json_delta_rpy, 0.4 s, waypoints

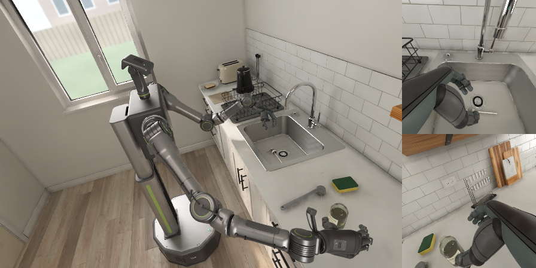R 669 -810 1073, 55 60 -58, 75 -66 3, 89, tips 18 2 148, 25 110 149, 4 109 150, -15 110 145, -33 112 128. L 787 -18 986, 1 -54 -84, -94 -30 19, 52, tips 18 -20 148, 28 -90 149, 7 -91 149, -12 -48 78, -26 -46 70. Camera 215 -1166 1880, 7 82 -57, 96 -21 -19

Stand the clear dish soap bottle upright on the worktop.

{"right": {"position": {"x": 0.6, "y": 3.1, "z": -0.1}, "grip": 0.79, "thumb": {"thumb_x": 0.0, "thumb_y": -0.3, "thumb_z": 0.0}, "index": {"index_x": -0.1, "index_y": 0.4, "index_z": -0.1}, "middle": {"middle_x": 0.0, "middle_y": 0.2, "middle_z": 0.0}, "ring": {"ring_x": 0.1, "ring_y": 0.2, "ring_z": 0.0}, "little": {"little_x": 0.1, "little_y": 0.1, "little_z": 0.0}}, "left": {"position": {"x": 1.1, "y": 1.2, "z": -0.2}, "thumb": {"thumb_x": -0.1, "thumb_y": 0.3, "thumb_z": 0.0}, "index": {"index_x": 0.1, "index_y": 0.1, "index_z": 0.6}, "middle": {"middle_x": 0.0, "middle_y": -0.1, "middle_z": 0.0}, "ring": {"ring_x": -0.1, "ring_y": -0.5, "ring_z": -0.8}, "little": {"little_x": 0.7, "little_y": -0.1, "little_z": -0.5}}}
